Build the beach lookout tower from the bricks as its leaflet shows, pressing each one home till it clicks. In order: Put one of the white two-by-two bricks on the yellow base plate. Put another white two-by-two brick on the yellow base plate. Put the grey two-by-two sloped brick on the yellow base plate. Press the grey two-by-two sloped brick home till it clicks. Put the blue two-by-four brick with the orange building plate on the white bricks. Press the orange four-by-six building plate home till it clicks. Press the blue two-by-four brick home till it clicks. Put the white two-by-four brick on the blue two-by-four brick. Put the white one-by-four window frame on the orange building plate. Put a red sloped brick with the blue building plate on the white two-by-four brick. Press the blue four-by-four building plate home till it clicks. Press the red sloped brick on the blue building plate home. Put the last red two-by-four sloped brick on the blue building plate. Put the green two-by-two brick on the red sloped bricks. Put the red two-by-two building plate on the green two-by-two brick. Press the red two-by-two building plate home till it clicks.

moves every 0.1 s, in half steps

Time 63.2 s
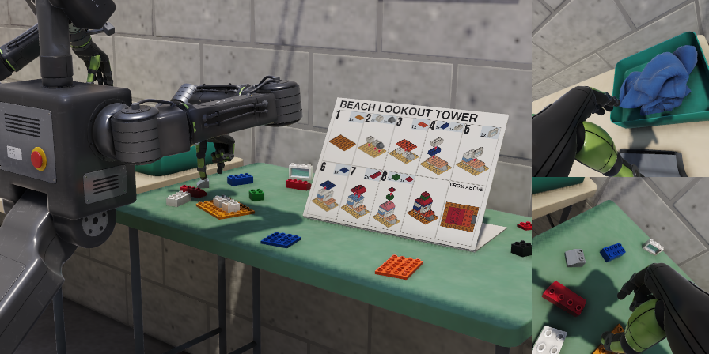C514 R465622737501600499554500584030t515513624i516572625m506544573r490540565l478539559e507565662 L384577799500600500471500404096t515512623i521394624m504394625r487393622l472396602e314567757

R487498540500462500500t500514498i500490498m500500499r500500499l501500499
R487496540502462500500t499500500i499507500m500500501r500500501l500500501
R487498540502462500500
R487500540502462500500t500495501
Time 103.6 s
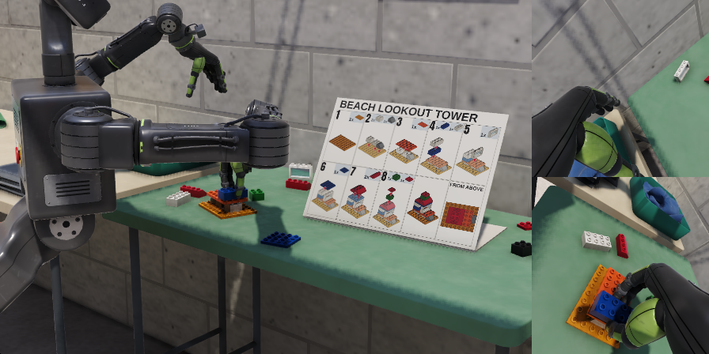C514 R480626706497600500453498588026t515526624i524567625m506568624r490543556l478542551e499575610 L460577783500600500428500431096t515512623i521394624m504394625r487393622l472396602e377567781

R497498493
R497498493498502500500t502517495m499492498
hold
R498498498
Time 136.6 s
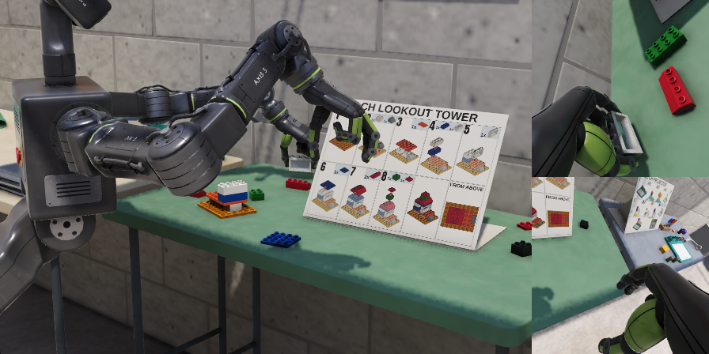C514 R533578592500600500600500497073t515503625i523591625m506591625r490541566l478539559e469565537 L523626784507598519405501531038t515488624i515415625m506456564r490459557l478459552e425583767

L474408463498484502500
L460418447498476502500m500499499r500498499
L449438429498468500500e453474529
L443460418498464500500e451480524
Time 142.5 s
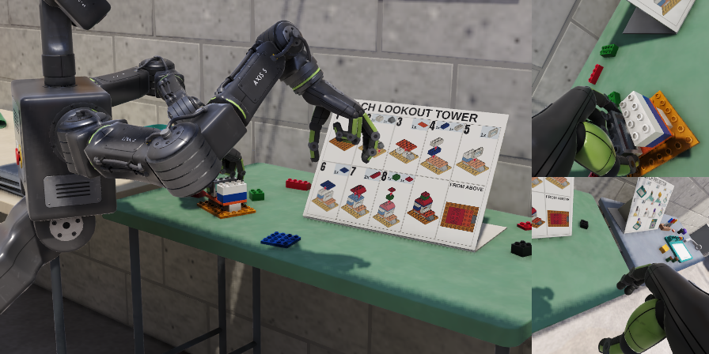C514 R533578592500600500600500497073t515503625i523591625m506591625r490541566l478539559e469565537 L473625715491598517413500450039t515488624i515415625m506455563r490457556l478459551e429564765

L495500505
L494500501
L494502497
hold
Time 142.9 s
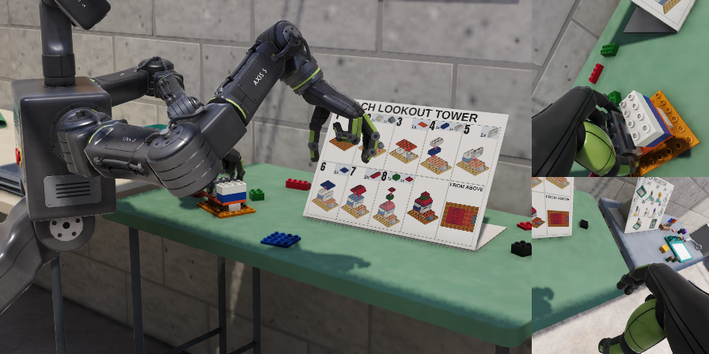C514 R533578592500600500600500497073t515503625i523591625m506591625r490541566l478539559e469565537 L473625715491598517413501450039t515488624i515415625m506455563r490457556l478459551e428565765

L498504500
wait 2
Lt503482498i501517498
L498504502t503475496i502525497
L498506502t503474496i502526497
L496510501t503472495i502527496
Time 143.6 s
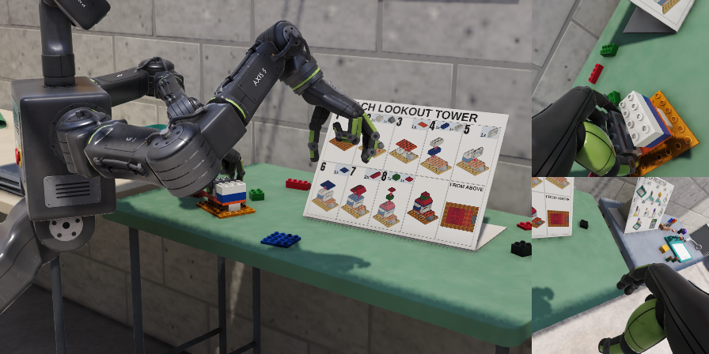C514 R533578592500600500600500497073t515503625i523591625m506591625r490541566l478539559e469565537 L473626715491598517413501450038t515488624i515416625m506455563r490457556l478459551e429565765

L496514501
L496516501500500502500
L496516501
L494518499
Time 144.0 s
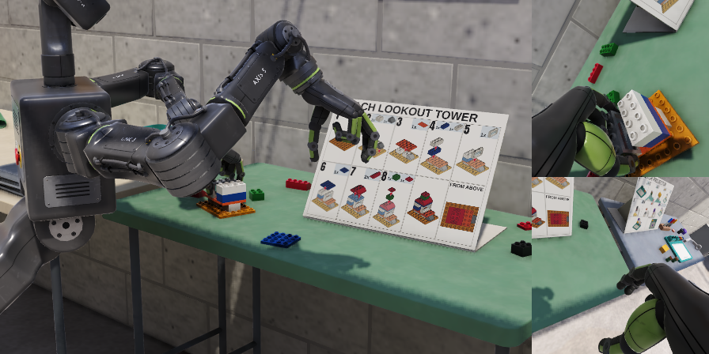C514 R532577592500600500600500497073t515503625i523591625m506591625r490541566l478539559e469565537 L473626715491598517414501450038t514488624i515416625m506455563r490457556l478459551e429565765

L494522501497500504500
L492526501
L492530499
L500500502500500502500
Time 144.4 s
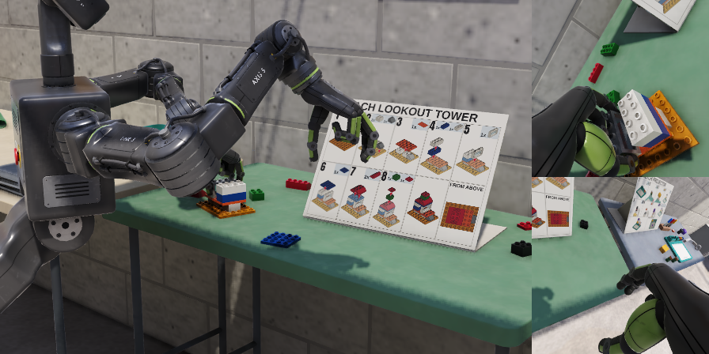C514 R532577592501600500600499497073t515503625i523591625m506591625r490541566l478539559e469565537 L473626715492598517414502449038t514488624i515415625m507455563r490457556l478459551e429566765

hold
hold
hold
hold
hold
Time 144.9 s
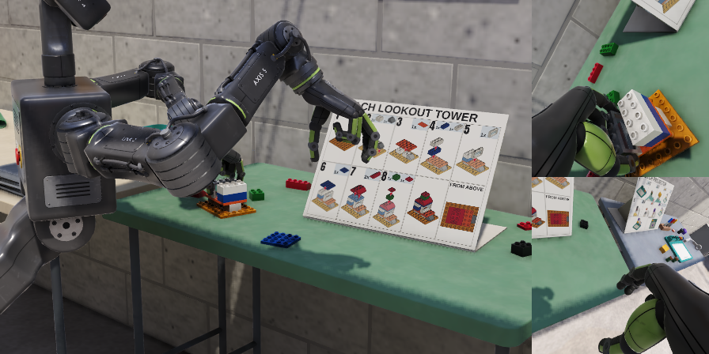C514 R533578592500600500600500497073t515503625i523591625m506591625r490541566l478539559e469565537 L473626715491598517414501449038t515488624i515415625m506455563r490457555l478458551e429566765

L498498502t502472495l500499500
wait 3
Lt501475496i503525497
Lt500489499i501511500
Lt500501500i500499500
Lt500503500i499498500
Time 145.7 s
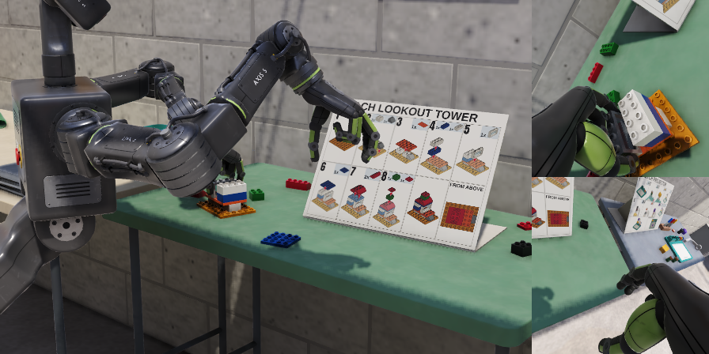C514 R533578592500600500600500497073t515503625i523591625m506591625r490541566l478539559e469565537 L473626715491598517414501449039t515489624i515414626m506455563r490457555l478458551e428566765

Lt500504500i499496500
Lt500509500i500493500m500500502r500501502l500501501
Lt500507500i500495500m500502508r500502506l501502505
Lt500504500i501500500m500501507r500502504l500501503
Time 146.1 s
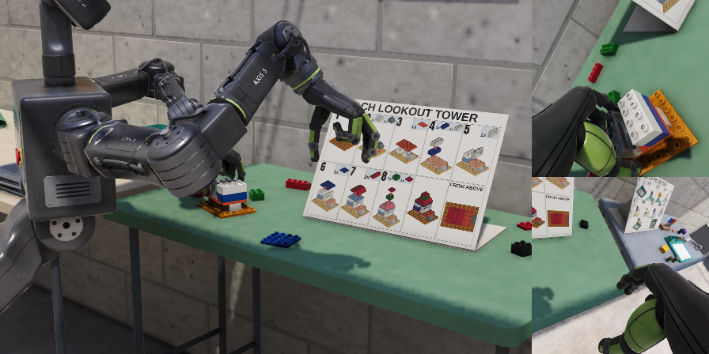C514 R533578592500600500600500497073t515503625i523591625m506591625r490541566l478539559e469565537 L473626715491598517414501449050t515497624i515408626m506456566r490458558l478459553e428566765

Lt500504500i500498500m500500510r500503504l501501505
L498488500500502502500t500504500i500497500m500499509r500502504
L496470499m500499507l501501504
L501442506498502502500m500500501r500500502
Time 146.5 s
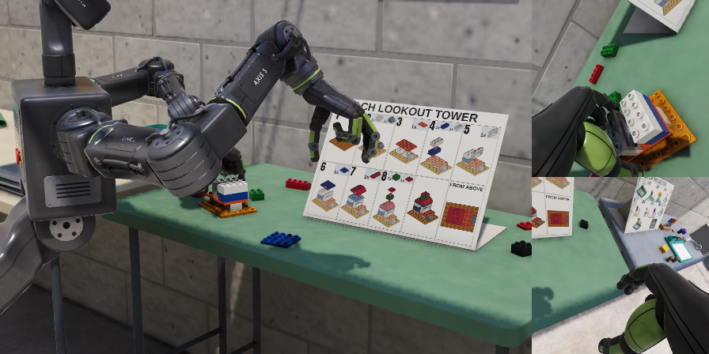C514 R533578592500600500600500497073t515503625i523591625m506591625r490541566l478539559e469565537 L473623715490598517413500450056t515501624i515405626m506456577r490461564l479460558e428564765

L508418511498504502500m500501497r500500502
L526414529496514501500
L545426548494524501500r500499501
L557450562491532503500e445492529
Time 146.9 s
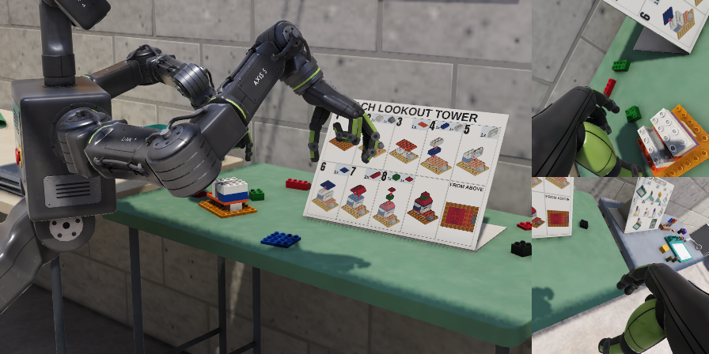C514 R533578592500600500600500497073t515503625i523591625m506591625r490541566l478539559e469565537 L479607720490598515409497459056t515502624i515405626m506457575r490460565l479461559e420558769

L559472562491536503500e453504525
L557488562492538501500e462512520
L557496560492538501500e473518516
L557500560492538499500
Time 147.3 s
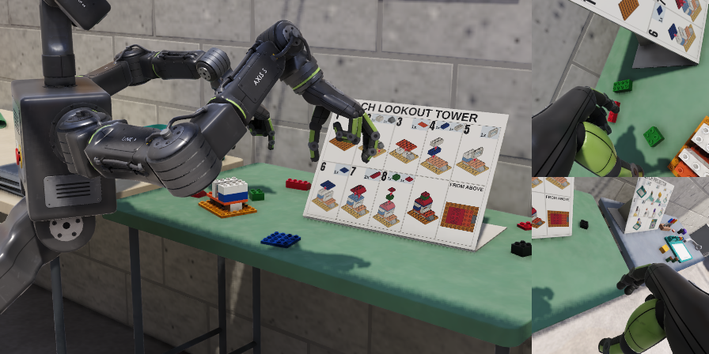C514 R533578592500600500600500497073t515503625i523591625m506591625r490541566l478539559e469566537 L492603733492599511401493485056t515502624i515405626m506457575r490460566l479461559e412559773

L557500560492538499500
L555502560492538499500
L555504560492538499500
L555508558492540497500
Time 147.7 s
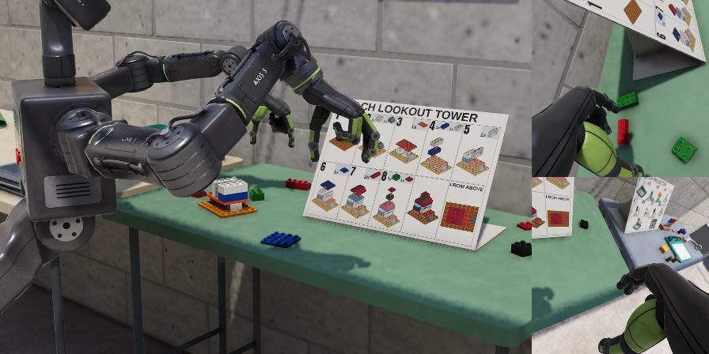C514 R533578592500600500600500497073t515503625i523591625m506591625r490541566l478539559e469566537 L505604746494600506401494514056t515502624i515405626m506457575r490460566l479461559e414564774

L553518557492540497500
L550534555494538497500
L547550550494538497500
L536570540494534497500
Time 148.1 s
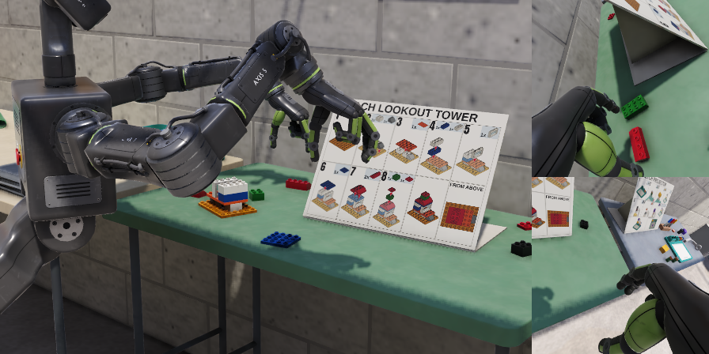C514 R533578592500600500600500497073t515503625i523591625m506591625r490541566l478539559e469566537 L517611757497600501409497542056t515502624i515405626m506457574r490460566l479461559e423571769

L525586531496528497500
L513582518498518498500e526534478
L503560509500508498500e510524489
L497534504
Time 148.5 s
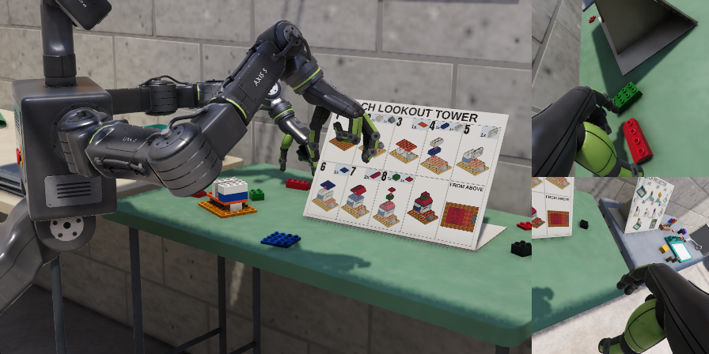C514 R533578592500600500600500497073t515503625i523591625m506591625r490541566l478539559e469565537 L521628761498600499416499554056t515502624i515405626m506457574r490460566l479461559e429579764

L498512502
hold
hold
L500508500500500498500t500497500i500501500
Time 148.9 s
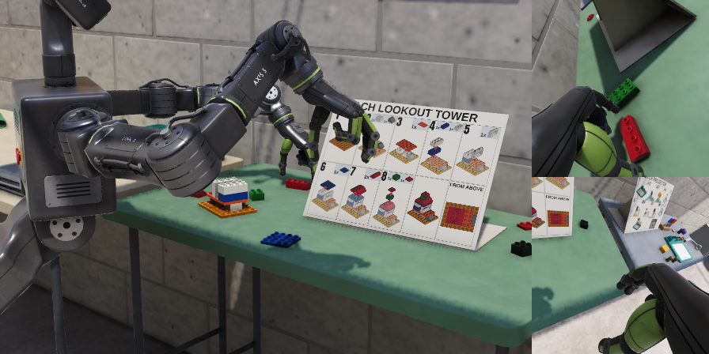C514 R533578592500600500600500497073t515503625i523591625m506591625r490541566l478539559e469565537 L521629761498600500416499554056t515502624i515405626m506457574r490460566l479461559e429580764

L502518502501500496500t500496500i500502500
L502524502t500491501i500507501m500500498r500500499l500500499
L500524502t500497500i500502500m500500499r499500500l500501500
L498516500t500502500m500500501r500500501l500500501
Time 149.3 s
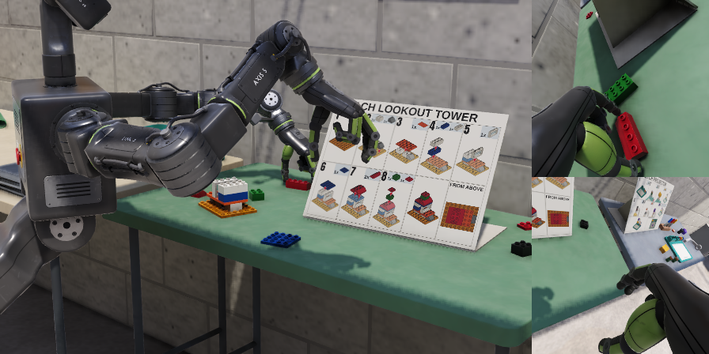C514 R533578592500600500600500497073t515503625i523591625m506591625r490541566l478539559e469565537 L522635762500600500416500554047t515495625i515410626m506457573r490460565l479461559e430583764

Lm500500501r500500501l500500501
hold
Lt500496500i500503500
Lt500496500
Lt500496500i500503500
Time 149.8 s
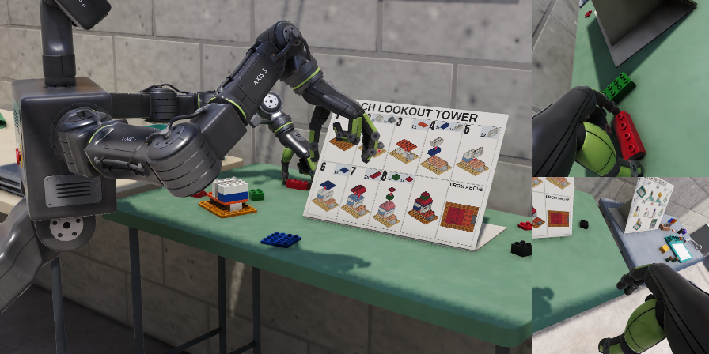C514 R533578592500600500600500497073t515503625i523591625m506591625r490541566l478539559e469565537 L522635761500600500416500554046t515495625i515411626m506457574r490460566l479461560e430583764

Lt500496500i500503500
Li500504500
Lt500497500
Lt500497500i500504500
Lt500497500
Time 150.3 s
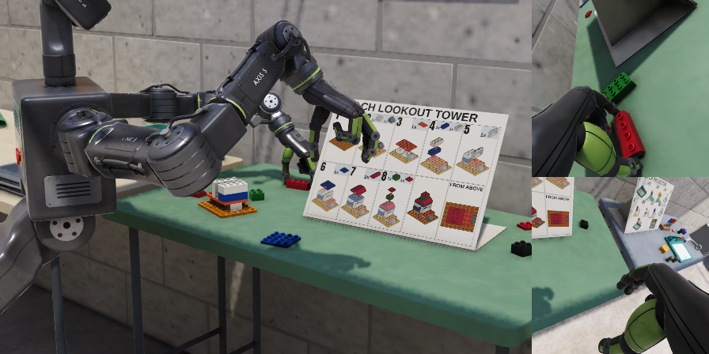C514 R533578592500600500600500497073t515503625i523591625m506591625r490541566l478539559e469565537 L522635761500600500416500554041t515492625i515415626m506457574r490460566l479461560e430583764

Lt500498500i500502500
Lt501493500i501507500m500500498r500500498l500500498
Lt501487499i501513499m500500497r500500497l501500497
Lt501486499i501513499m500500497r500500497
Lt500485499i501515499m500500497r500500497l501499497
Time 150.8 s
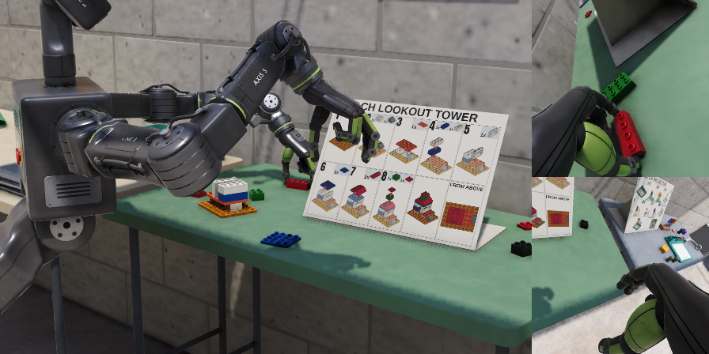C514 R533578592500600500600500497073t515503625i523591625m506591625r490541566l478539559e469565537 L522635761500600500416500554039t515490625i515416626m506457571r490460563l479461557e430583764

Lm500500497r500500497
Lm500500497r500500497l500500498
Lm500500497r500500497l500500498
hold
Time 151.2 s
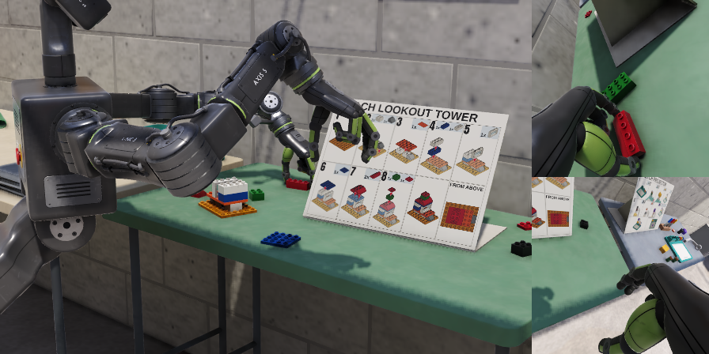C514 R533578592500600500600500497073t515503625i523591625m506591625r490541566l478539559e469565537 L522635761500600500416500554039t515490625i515417626m506457567r490460559l479460554e430583764

L498494500t501485499m500500497r500499497l500499498
L498480500
L498460500
L498434500m500499498r499499499l500499499
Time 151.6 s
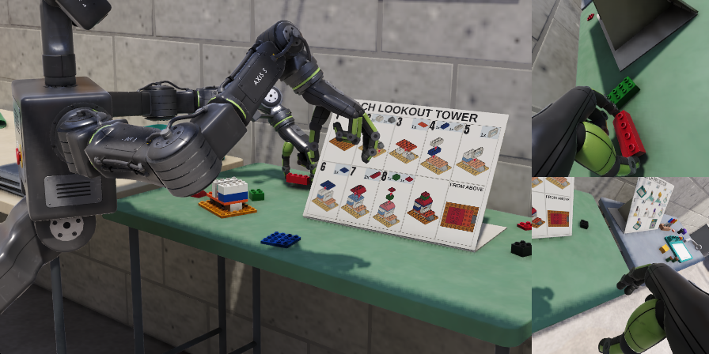C514 R533578592500600500600500497073t515503625i523591625m506591625r490541566l478539559e469565537 L522630761500600500416500554039t515490625i515417626m506457565r490459557l479459552e429581764

L496412499
L496398499e502446502
L496392499m500499499r500498499l500500499
L497392491500498500500
